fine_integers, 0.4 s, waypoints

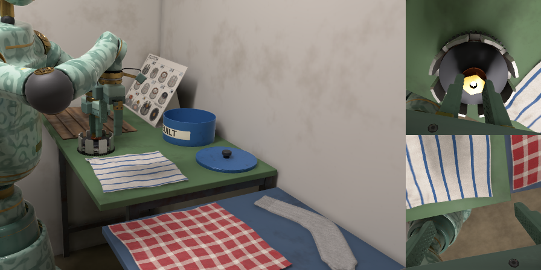R 406 -176 187, 0 0 -100, 43 -90 0, 110. L 321 107 67, 0 0 -100, 67 -74 0, 26. Base. Camera 540 -1266 537, 11 94 -32, 99 -9 7
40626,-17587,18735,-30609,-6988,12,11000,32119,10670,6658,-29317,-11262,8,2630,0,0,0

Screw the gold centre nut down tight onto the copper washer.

40653,-17577,18713,-30614,-6989,17,11000,32166,10663,6622,-29295,-11316,21,3830,2,-9,-6
